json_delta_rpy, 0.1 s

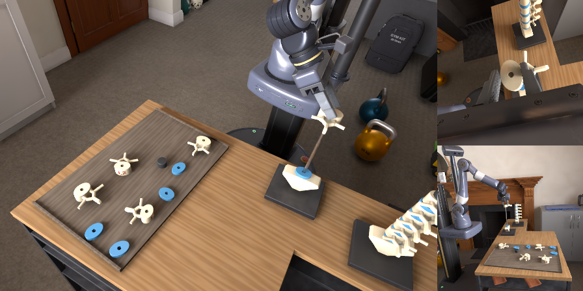R 397 242 316, -12 66 -74, 98 18 0, 36. Base. Camera 988 310 716, -59 -35 -73, -59 80 9

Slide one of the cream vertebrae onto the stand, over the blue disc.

{"arm": {"position": {"x": 0.2, "y": 0.6, "z": -1.6}, "grip": 0.01}}
